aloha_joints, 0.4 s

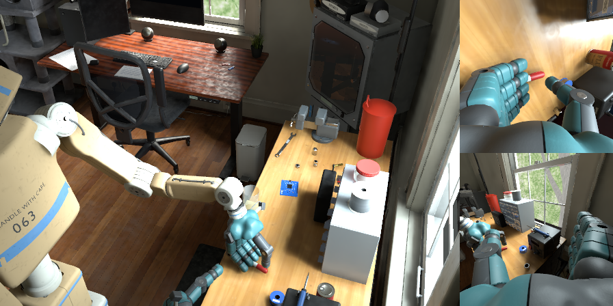R joints 21 2 95 59 -48 44, 666 -50 259, 71 70 -7, 70 -72 -6, 156, tips 0 -96 181, 43 93 184, 14 93 184, -14 93 184, -43 93 184. L joints 28 20 78 30 -79 164, 651 265 44, 43 -17 -89, 83 -32 46, 36, tips 0 33 180, 43 -29 183, 14 -28 183, -14 -29 183, -43 -29 183. Torso joints 647. Camera 906 -701 1306, -26 73 -63, 94 34 -1
[0.485, 0.352, 1.362, 0.517, -1.378, 2.861, 0.23, 0.000, 0.033, 0.180, 0.043, -0.029, 0.183, 0.014, -0.028, 0.183, -0.014, -0.029, 0.183, -0.043, -0.029, 0.183, 0.368, 0.034, 1.663, 1.025, -0.829, 0.774, 1.00, 0.000, -0.096, 0.181, 0.043, 0.093, 0.184, 0.014, 0.093, 0.184, -0.014, 0.093, 0.184, -0.043, 0.093, 0.184, 0.647]

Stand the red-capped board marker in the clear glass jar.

[0.523, 0.376, 1.418, 0.528, -1.488, 2.769, 0.25, 0.000, 0.034, 0.180, 0.043, -0.030, 0.183, 0.014, -0.031, 0.184, -0.014, -0.031, 0.184, -0.043, -0.030, 0.183, 0.366, 0.036, 1.666, 1.027, -0.829, 0.775, 1.00, 0.000, -0.096, 0.181, 0.043, 0.093, 0.184, 0.014, 0.093, 0.184, -0.014, 0.093, 0.184, -0.043, 0.093, 0.184, 0.647]
